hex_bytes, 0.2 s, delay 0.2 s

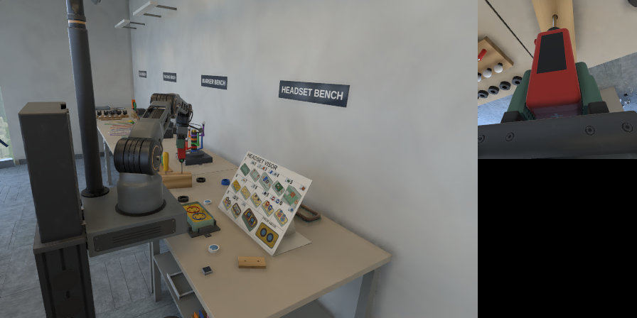R -295 376 1451, -11 99 -3, 27 0 -96, 42. Base. Camera 610, 1 29 96, 100 -5 0

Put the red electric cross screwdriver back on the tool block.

8157FE8BE800800800A91800800800
